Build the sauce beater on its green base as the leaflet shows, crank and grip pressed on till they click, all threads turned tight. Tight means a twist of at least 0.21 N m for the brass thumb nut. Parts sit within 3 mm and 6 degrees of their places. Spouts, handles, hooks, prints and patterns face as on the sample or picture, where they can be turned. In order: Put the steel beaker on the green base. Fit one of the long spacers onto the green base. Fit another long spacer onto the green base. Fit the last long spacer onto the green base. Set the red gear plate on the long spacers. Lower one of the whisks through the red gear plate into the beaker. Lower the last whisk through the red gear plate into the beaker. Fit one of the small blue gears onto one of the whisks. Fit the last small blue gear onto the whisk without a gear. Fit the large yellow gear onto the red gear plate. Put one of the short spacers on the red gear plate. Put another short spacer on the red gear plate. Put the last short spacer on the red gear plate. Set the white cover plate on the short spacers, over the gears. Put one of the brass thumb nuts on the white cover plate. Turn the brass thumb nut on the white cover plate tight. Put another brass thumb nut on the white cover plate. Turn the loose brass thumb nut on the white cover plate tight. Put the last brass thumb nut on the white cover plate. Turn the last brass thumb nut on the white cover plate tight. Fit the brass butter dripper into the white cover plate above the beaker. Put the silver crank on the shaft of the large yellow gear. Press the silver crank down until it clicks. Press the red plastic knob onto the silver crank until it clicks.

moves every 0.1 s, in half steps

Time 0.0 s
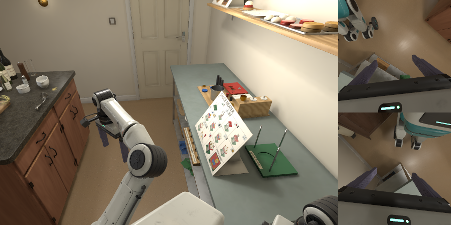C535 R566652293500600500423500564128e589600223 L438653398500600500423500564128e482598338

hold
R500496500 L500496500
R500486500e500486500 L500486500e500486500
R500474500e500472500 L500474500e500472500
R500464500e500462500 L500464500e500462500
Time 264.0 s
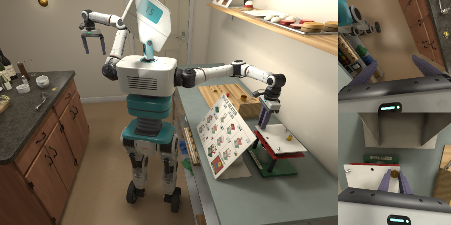C535 R620664456500600500511500599027e599609527 L357615617500600500402500521128e424560585

R502502501502608501500
R502502501502604501500
R502502501502582501500
R502502501500556500500
R502502501500530500500
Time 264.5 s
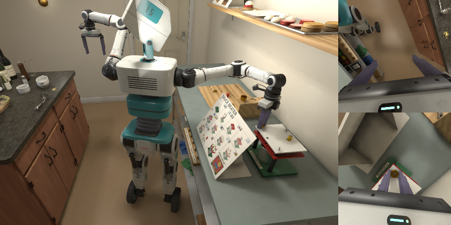C535 R620664456500600500579500562027e599609527 L357615617500600500402500521128e424560585

hold
hold
R502502501500500500510
hold
hold
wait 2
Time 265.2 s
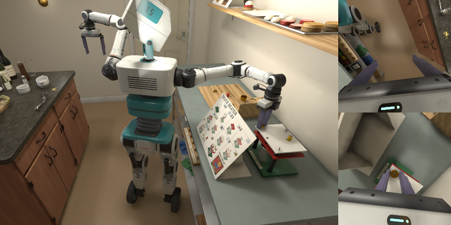C535 R620664456500600500584500555037e599609527 L357615617500600500402500521128e424560585

hold
R498498499500492500500
R498498499500456500500e501506496
R500500500501416498500
R500500500501398498500
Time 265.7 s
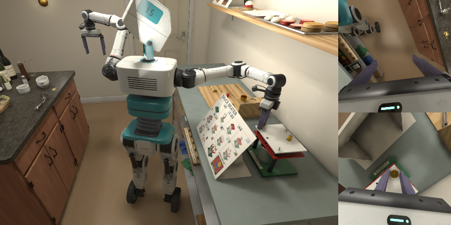C535 R620664456500600500561500579037e599610527 L357615617500600500402500521128e424560585

R500500500500396500500
R500500500500396500500
R500500500500396500500
R500500500498396499500
R500500500498396499500
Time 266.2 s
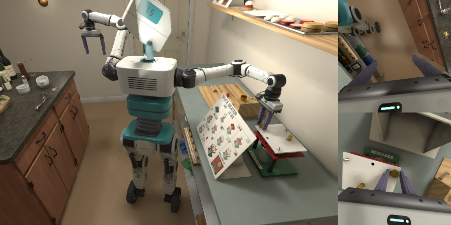C535 R620664456500600500467500594037e599608527 L357615617500600500402500521128e424560585

R498500499500398500500e501502498
R501500498500398500500
R501500498500396500500
R500500500500396500500
R499500502500396500500
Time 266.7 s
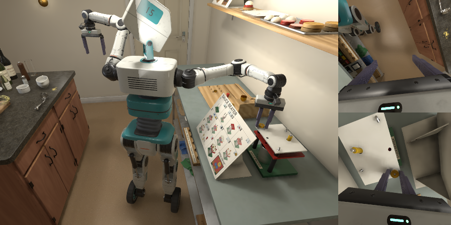C535 R620664456500600500403500524037e599607527 L357615617500600500402500521128e424560585

R500500500500396500500
R500500500501396498500
R500500500501396498500e499498502
R500500500498396499500
R500500500500396500500
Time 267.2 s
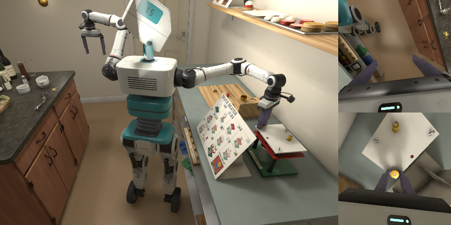C535 R620664456500600500427500431037e598606528 L357615617500600500402500521128e424560585

R499500502500396500500
R500500500500396500500
R500500500500396500500
R500500500500396500500e500498500
R500500500501396498500
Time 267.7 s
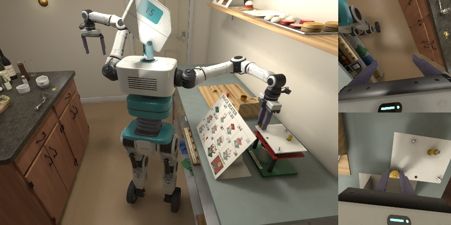C535 R620664456500600500519500402037e598603528 L357615617500600500402500521128e424560585

R500500500501396498500
R500500500500396500500
R500500500500398500500
R500500500500398500500
R500500500500404500500
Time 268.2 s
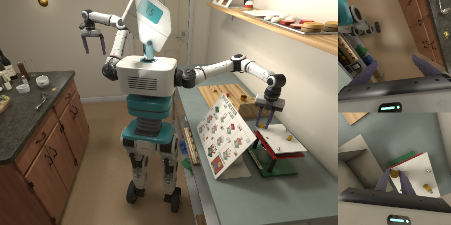C535 R620664456500600500592500462037e597600528 L357615617500600500402500521128e424560585

R500500500500440500500
R500500500500478500500
hold
hold
R500500500500502500463
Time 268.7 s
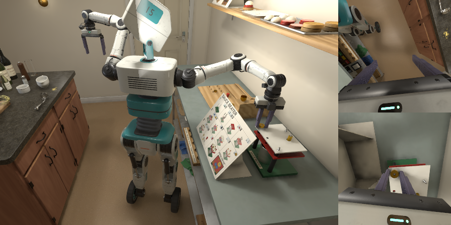C535 R620664456500600501599500488037e597599527 L357615617500600500402500521128e424560585

hold
hold
hold
hold
hold
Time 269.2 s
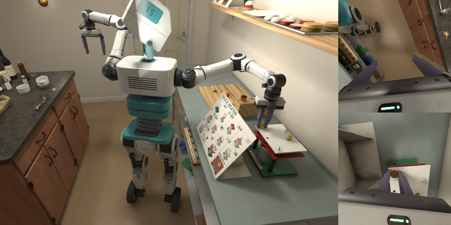C535 R620664456500600501599500488027e597599527 L357615617500600500402500521128e424560585

R500500500500508500500
R500500500500546500500
R500500500500586500500e502514501
R500500500500604500500
R500500500499608502500
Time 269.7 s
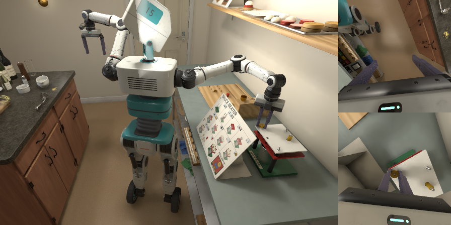C535 R620664456500600500578500438027e598602527 L357615617500600500402500521128e424560585

R500500500499608502500
R500500500500608500500
R500500500500608500500
R500500500499608502500
R500500500499608502500e503512499
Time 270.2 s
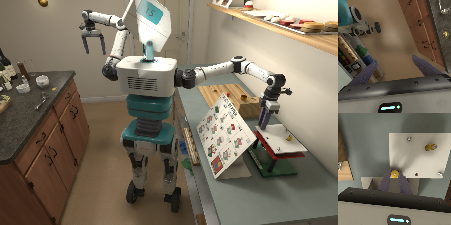C535 R620664456500600500486500401027e598603528 L357615617500600500402500521128e424560585

R500500500500608500500
R500500500500608500500
R499500502502608501500
R499500502502610501500
R499500502502610501500
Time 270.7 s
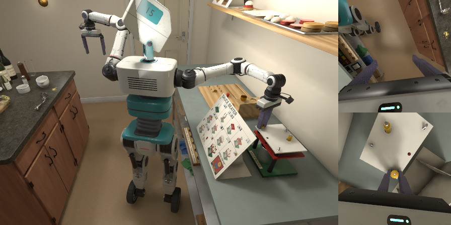C535 R620664456500600500408500462027e598606528 L357615617500600500402500521128e424560585

R499500502502608501500e503512497
R501500503502608501500
R501500503502608501500
R501500503502608501500
R501500503502608501500
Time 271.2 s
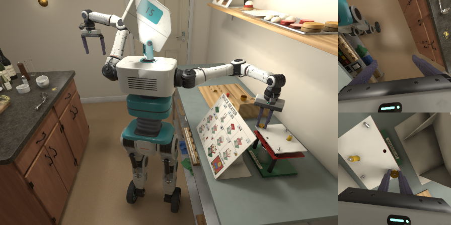C535 R620664456500600499420500560027e599608528 L357615617500600500402500521128e424560585

R502500501502608501500
R502500501502608501500
R502500501502608501500
R502500501502608501500e502508494
R502500501502608501500
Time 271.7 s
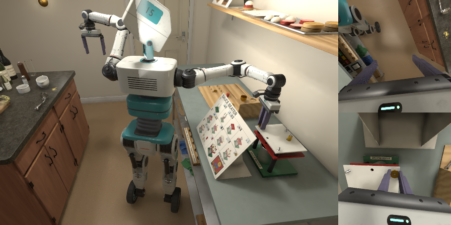C535 R620664456500600500511500599027e599609527 L357615617500600500402500521128e424560585

R502500501502608501500
R502500501500604500500
R502500501500584500500
R502500501500558500500
R502500501500530500500
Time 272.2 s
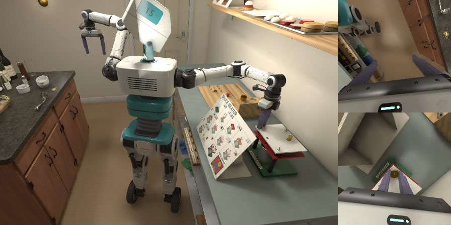C535 R620664456500600500582500558027e599610527 L357615617500600500402500521128e424561584

R502500501500510500500
hold
hold
R502500501500498500510
hold
hold
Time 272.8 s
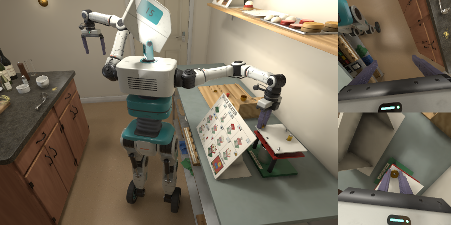C535 R620664456500600500584500554035e599610527 L357615617500600500402500521128e423561584

hold
R499500497500476500500
R499500497501434498500
R500500500501406498500e501500496
R500500500500398500500
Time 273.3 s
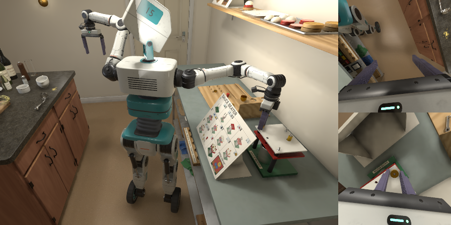C535 R620664456500600501554499584037e599610527 L357615617500600500402500521128e423560585

R500500500500396500500
R500500500500394500500
R500500500498396499500
R500500500498396499500
R500500500500396500500e501500498
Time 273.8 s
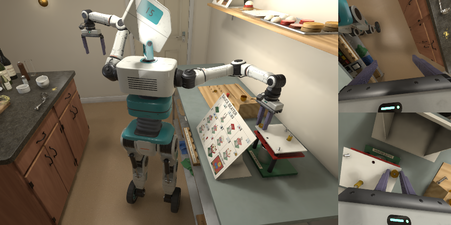C535 R620664456500600500458500591037e599608527 L357615617500600500402500521128e424560585

R500500500500396500500
R500500500500396500500
R500498500500396500500
R500500500500396500500
R500500500500396500500
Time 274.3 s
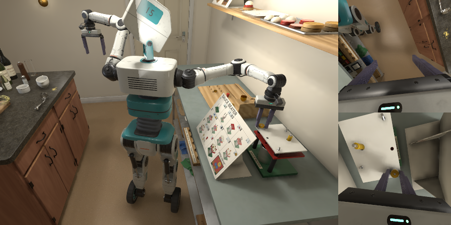C535 R620664456500600500401500514037e599607527 L357615617500600500402500521128e424560585

R500500500501396498500e500498500
R500500500501396498500
R500500500500396500500
R500500500500396500500
R500500500500396500500
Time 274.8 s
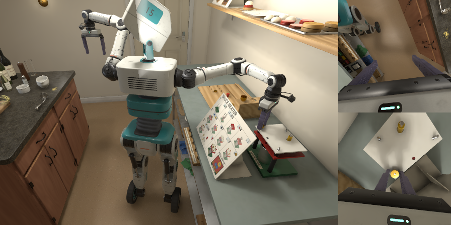C535 R620664456500600500435500424037e598605527 L357615617500600500402500521128e424560585

R500500500500396500500e499498502
R500500500501396498500
R500500500501396498500
R500500500500396500500
R500500500500396500500
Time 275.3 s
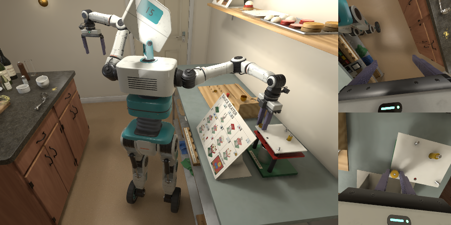C535 R620664456500600500528500404037e598603527 L357615617500600500402500521128e424560585

R500500500500396500500
R500500500500396500500
R500500500500396500500e500498500
R500500500500396500500
R500500500500420500500
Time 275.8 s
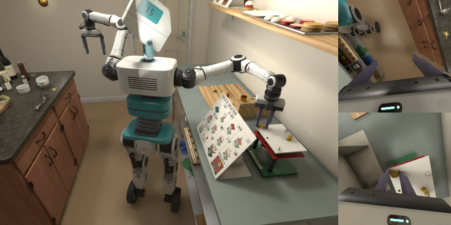C535 R620664456500600500596500472037e598601527 L357615617500600500402500521128e424560585

R500500500500462500500
hold
hold
R500500500500500500463
hold
hold
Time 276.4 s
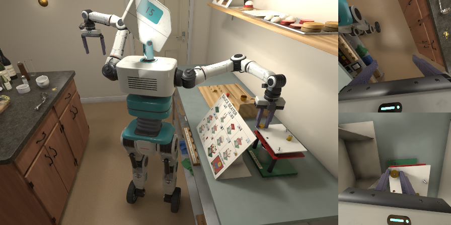C535 R620664456500600500599500489037e597600527 L357615617500600500402500521128e424560585

hold
hold
hold
R502500501500508500500
R502500501500546500500
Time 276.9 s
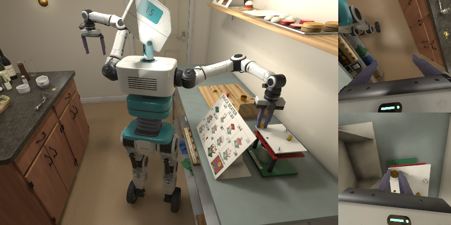C535 R620664456500600500598500481027e597600527 L357615617500600500402500521128e424560585

R502500501500588500500
R502500501500606500500
R502500501500608500500
R502500501500608500500
R502500501500608500500e502514501
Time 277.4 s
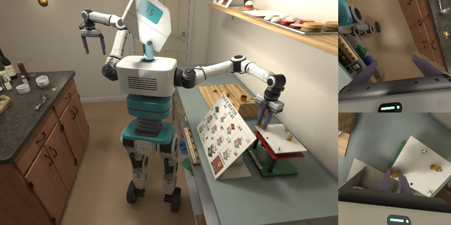C535 R620664456500600500538500407027e598602528 L357615617500600500402500521128e424560585

R502500501500608500500
R502500501500610500500
R502500501500610500500
R502500501500608500500
R502500501500608500500
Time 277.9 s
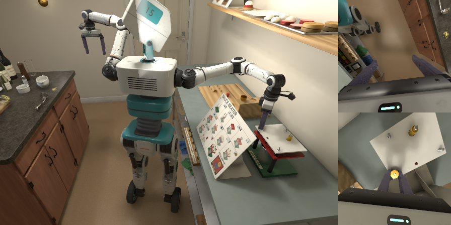C535 R620664456500600500439500421027e598605528 L357615617500600500402500521128e424560585

R502500501502608501500
R502500501502608501500e503514497
R502500501500610500500
R502500501500610500500
R502500501500608500500
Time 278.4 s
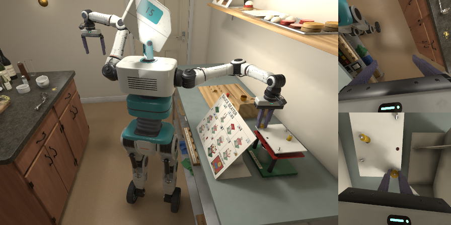C535 R620664456500600500401500512027e599607528 L357615617500600500402500521128e424560585

R502500501500608500500
R502500501500608500500
R502500501502608501500
R502500501502610501500
R502500501500610500500
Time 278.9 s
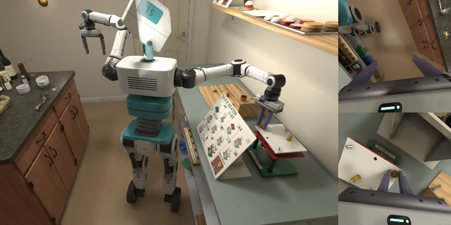C535 R620664456500600500460500592027e599608527 L357615617500600500402500521128e424560585

R502500501502608501500e502508494
R502500501502608501500
R502500501502608501500
R502500501502610501500
R502500501502606501500
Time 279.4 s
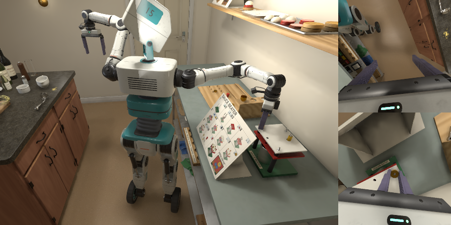C535 R620664456500600500558500581027e599609527 L357615617500600500402500521128e423561584

R502500501502584501500
R502500501502558501500
R502500501500530500500
R502500501500510500500
hold
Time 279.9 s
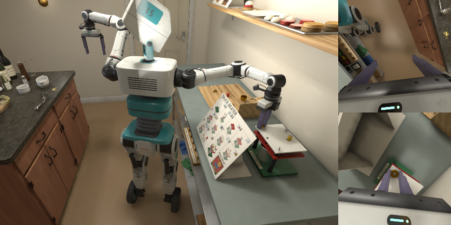C535 R620664456500600500584500554027e599610527 L357615617500600500402500521128e423561584

hold
R502500501500498500510
hold
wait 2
R500500500500500500500
hold
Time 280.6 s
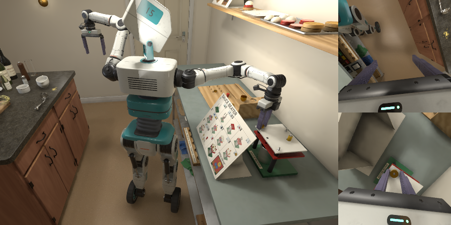C535 R620664456500600500584500555037e599610527 L357615617500600500402500521128e423561584

R498500499500478500500
R500500500500436500500e501502496
R500500500500408500500
R500500500500402500500
R500500500500400500500
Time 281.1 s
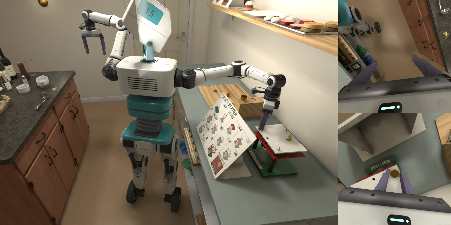C535 R620664456500600500538500592037e599609527 L357615617500600500402500521128e423561584

R500500500500400500500
R500500500500400500500e500498500
R500500500500400500500
R500500500500400500500
R500500500500400500500
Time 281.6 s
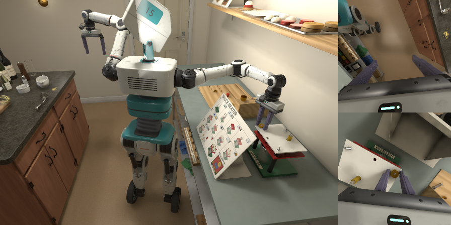C535 R620664456500600500446500584037e599608527 L357615617500600500402500521128e423560584

R500500500501402498500e501498498
R500500500501402498500
R500500500500400500500
R500500500498400499500
R500500500498400499500
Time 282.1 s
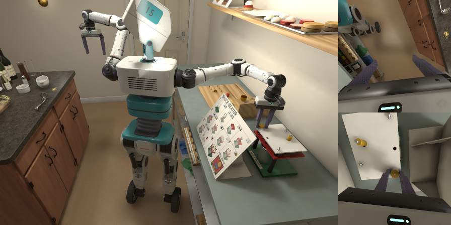C535 R620664456500600500400500505037e599607527 L357615617500600500402500521128e424560585

R500500500500400500500e500500500
R500500500500400500500
R500500500500400500500
R500500500500400500500
R500500500500400500500
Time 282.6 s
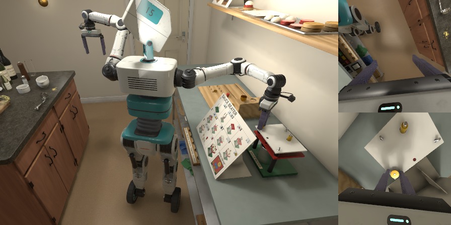C535 R620664456500600500439500421037e598605528 L357615617500600500402500521128e424560585

R500500500500400500500
R500500500500400500500
R500500500500424500500e501500498
R500500500500464500500
hold
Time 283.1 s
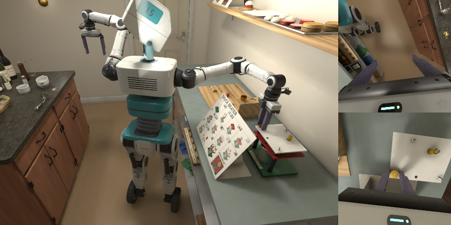C535 R620664456500600500508500400037e598604528 L357615617500600500402500521128e424560585

hold
R500500500500502500463
hold
R500498500
hold
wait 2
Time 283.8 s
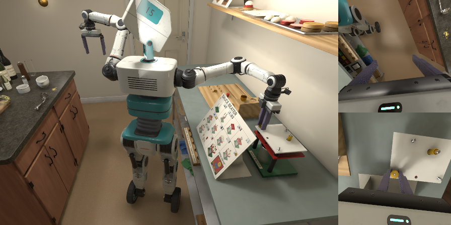C535 R620664456500600500508500400029e598604528 L357615617500600500402500521128e424560585

R500498500500508500500
R500498500500546500500
R500498500500586500500
R500498500500604500500
R499498502500608500500
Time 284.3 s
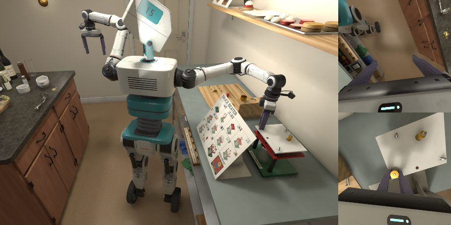C535 R620664456500600500454500411029e598605528 L357615617500600500402500521128e424560585

R499500502500608500500
R499500502500608500500
R499500502500608500500
R499500502500606500500e503514499
R501498503500590500500
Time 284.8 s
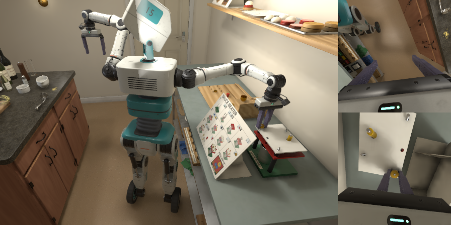C535 R620664456500600500400500493029e599607527 L357615617500600500402500521128e424560585

R501498503500574500500
R501498503500566500500
R501498503500564500500
R501498503500564500500
R501498503500566500500
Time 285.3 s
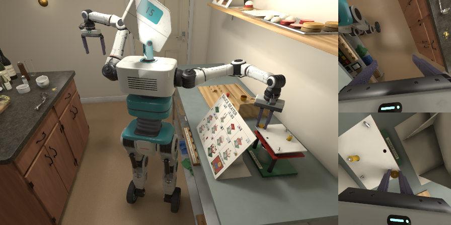C535 R620664456500600500417500556029e599608527 L357615617500600500402500521128e424560585

R501498503500566500500
R501498503500564500500
R501498503502564501500
R502498501502564501500
R504498501500564500500
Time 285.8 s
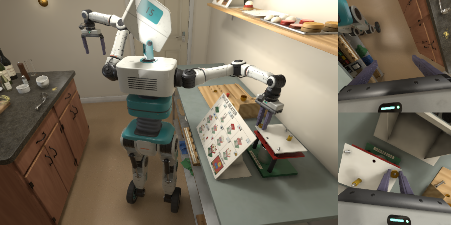C535 R619664456500600500465500594029e599609527 L357615617500600500402500521128e424560585

R504498501500566500500
R504498501500566500500
R502498501501564498500
R500498500501566498500
R499498502500566500500e501508496
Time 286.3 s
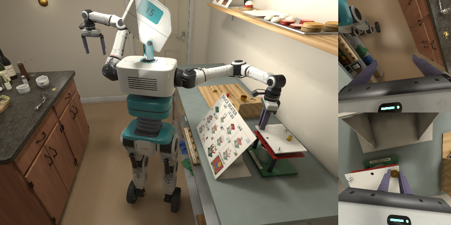C535 R620664456500600500527500596027e599609527 L357615617500600500402500521128e424560585

R499498502500566500500
R499498502500564500500
R499498502502548501500
R499498502502532501500
R499498502500528500500
